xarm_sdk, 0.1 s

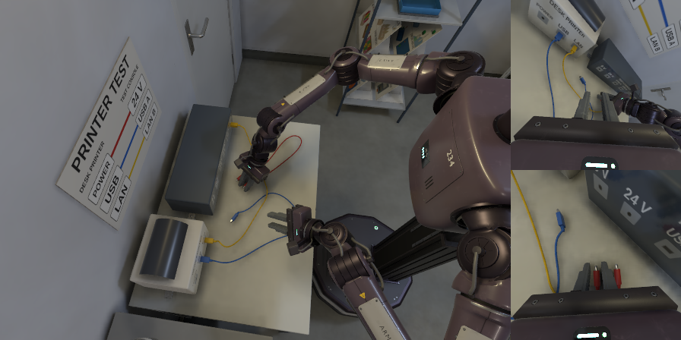R 603 -54 16, 29 36 -89, 79 -61 0, 20. L 486 123 195, 74 -32 -59, 19 -74 65, 21. Base. Camera 491 409 1027, 7 -47 -88, -99 -15 0
right.set_servo_cartesian([603.3, -53.8, 15.7, 179.7, -27.7, 52.3])
right.set_gripper_position(153)
left.set_servo_cartesian([485.6, 123.0, 195.1, 132.2, -29.2, 42.9])
left.set_gripper_position(161)
base.move(0.0, 0.0, 0.0)

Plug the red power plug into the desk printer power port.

right.set_servo_cartesian([603.4, -54.2, 16.1, 179.8, -27.6, 51.8])
right.set_gripper_position(0)
left.set_servo_cartesian([485.9, 123.3, 194.8, 132.3, -29.2, 42.9])
